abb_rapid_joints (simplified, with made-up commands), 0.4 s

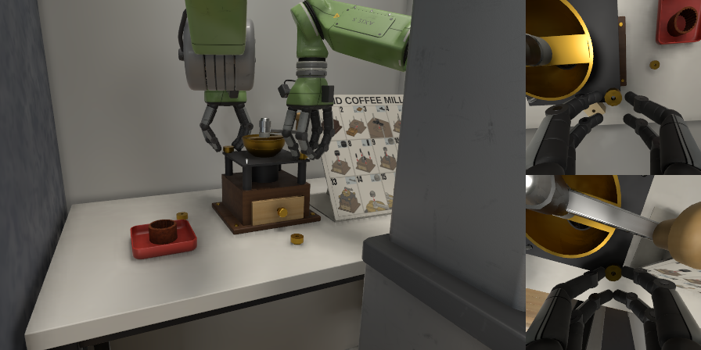R joints -22 -42 75 73 129 136 -135, 373 -78 153, 0 0 -100, 28 -96 0, 18, tips 17 -17 147, 18 18 147, -18 6 143, -18 -8 144. L joints -18 15 24 72 123 145 45, 534 46 154, 0 0 -100, 11 99 0, 31, tips 19 23 147, 18 -24 147, -18 -23 147, -18 23 147. Torso joints 831. Base. Camera -238 289 287, 89 -39 -25, -40 -92 0
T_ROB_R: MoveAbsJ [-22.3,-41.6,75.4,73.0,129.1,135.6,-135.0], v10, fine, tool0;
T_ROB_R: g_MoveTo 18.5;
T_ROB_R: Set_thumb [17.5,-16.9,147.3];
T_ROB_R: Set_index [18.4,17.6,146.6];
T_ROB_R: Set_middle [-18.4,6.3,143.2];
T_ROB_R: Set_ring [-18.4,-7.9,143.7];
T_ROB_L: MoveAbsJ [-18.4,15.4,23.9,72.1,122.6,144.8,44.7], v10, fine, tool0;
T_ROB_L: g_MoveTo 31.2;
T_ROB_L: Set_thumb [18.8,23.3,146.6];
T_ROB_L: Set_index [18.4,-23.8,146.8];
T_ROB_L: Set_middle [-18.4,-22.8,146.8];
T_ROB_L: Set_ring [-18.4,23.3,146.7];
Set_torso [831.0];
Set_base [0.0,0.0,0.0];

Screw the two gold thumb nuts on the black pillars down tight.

T_ROB_R: MoveAbsJ [-22.9,-40.1,73.1,74.5,127.9,137.3,-123.1], v30, fine, tool0;
T_ROB_R: g_MoveTo 5.0;
T_ROB_R: Set_thumb [18.5,-10.4,144.7];
T_ROB_R: Set_index [17.4,10.1,144.1];
T_ROB_R: Set_middle [-18.4,9.9,144.7];
T_ROB_R: Set_ring [-18.4,-11.4,144.2];
T_ROB_L: MoveAbsJ [-18.4,15.5,23.9,72.1,122.6,144.7,44.8], v10, fine, tool0;
T_ROB_L: Set_thumb [19.2,23.9,146.6];
T_ROB_L: Set_index [18.4,-24.5,146.6];
T_ROB_L: Set_middle [-18.4,-22.7,146.4];
T_ROB_L: Set_ring [-18.4,22.8,146.8];
Set_base [0.0,-0.1,0.0];
